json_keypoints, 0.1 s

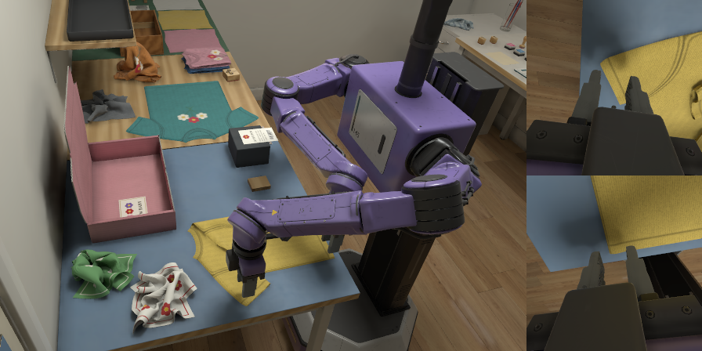R 299 189 59, 0 0 -100, -2 -100 0, 30. L 542 255 60, 0 0 -100, -2 -100 0, 33. Base. Camera 750 825 896, -28 -71 -64, -95 31 7
{"right": {"points": [299.0, 189.1, 179.3, 299.4, 213.7, 59.2, 298.3, 163.8, 59.4]}, "left": {"points": [541.7, 254.6, 179.7, 541.6, 228.3, 59.6, 542.7, 281.4, 59.7]}, "base": [0.0, 0.0, 0.000]}

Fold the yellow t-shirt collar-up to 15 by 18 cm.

{"right": {"points": [299.1, 187.4, 174.1, 299.6, 212.1, 54.1, 298.5, 162.2, 54.2]}, "left": {"points": [541.0, 253.5, 174.4, 541.0, 227.2, 54.4, 542.1, 280.3, 54.5]}, "base": [0.1, 0.0, 0.000]}
